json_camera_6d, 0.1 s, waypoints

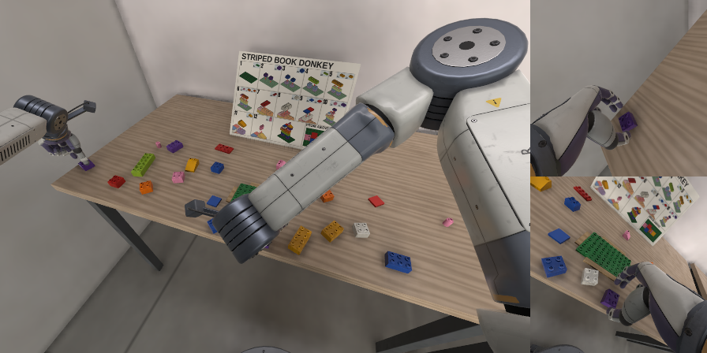R -4 132 500, 1 70 71, 33 -67 66, 47, tips 15 16 124, 24 78 125, 7 78 125, -9 40 66, -21 39 60. L -604 -63 691, 0 70 72, 81 42 -41, 48, tips 15 -15 124, 24 -78 125, 6 -78 125, -10 -40 66, -21 -39 60. Base. Head -2 46. Camera 1243, 0 -70 -71
{"right": {"position": [-0.004, 0.132, 0.500], "rotation": [-0.944, -0.230, 0.235, 0.329, -0.675, 0.661], "gripper": 0.047, "thumb": [0.015, 0.016, 0.124], "index": [0.024, 0.078, 0.125], "middle": [0.007, 0.078, 0.125], "ring": [-0.009, 0.040, 0.066], "little": [-0.021, 0.039, 0.060]}, "left": {"position": [-0.604, -0.063, 0.691], "rotation": [0.588, -0.580, 0.563, 0.809, 0.421, -0.411], "gripper": 0.048, "thumb": [0.015, -0.015, 0.124], "index": [0.024, -0.078, 0.125], "middle": [0.006, -0.078, 0.125], "ring": [-0.010, -0.040, 0.066], "little": [-0.021, -0.039, 0.060]}, "base": [0.000, 0.000, 0.000], "head": [-0.034, 0.796]}

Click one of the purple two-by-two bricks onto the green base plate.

{"right": {"position": [-0.004, 0.132, 0.499], "rotation": [-0.944, -0.236, 0.230, 0.329, -0.672, 0.663], "gripper": 0.047, "thumb": [0.015, 0.016, 0.124], "index": [0.023, 0.079, 0.125], "middle": [0.006, 0.078, 0.125], "ring": [-0.010, 0.040, 0.065], "little": [-0.021, 0.039, 0.059]}, "left": {"position": [-0.604, -0.063, 0.691], "rotation": [0.581, -0.579, 0.572, 0.814, 0.412, -0.409], "gripper": 0.048, "thumb": [0.015, -0.015, 0.124], "index": [0.023, -0.078, 0.125], "middle": [0.006, -0.078, 0.125], "ring": [-0.010, -0.040, 0.066], "little": [-0.021, -0.039, 0.060]}, "base": [0.000, 0.000, 0.000], "head": [-0.040, 0.795]}
